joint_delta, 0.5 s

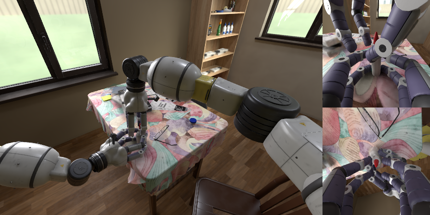R joints 93 -12 -86 55 -86 90 43, 714 240 120, -4 10 -99, -91 -42 -1, 38, tips 30 -32 234, 29 32 234, -29 32 234, -29 -32 234. L joints 82 60 -121 128 -38 -44 -155, 718 217 45, 84 -50 -21, -51 -86 0, 25, tips 29 24 233, 29 -26 234, -29 -25 233, -29 25 233. Torso joints 518. Camera 159 13 660, 81 12 -57, 15 -99 0

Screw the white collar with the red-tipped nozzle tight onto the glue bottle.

R499489503480511546068499t500500500i500500500m500499500r500500500 L500500500500500500500485t500475489i500540481m500539481r500466485
